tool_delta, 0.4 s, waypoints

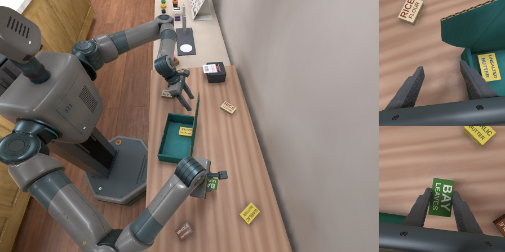R 85 754 174, 31 95 10, -18 16 -97, 43. L 8 769 604, 46 88 -12, -17 -5 -98, 75. Base. Camera 878, 0 86 51, 100 0 0

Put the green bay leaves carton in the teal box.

R386508431507486506497 L462407519507508500503 B500500500
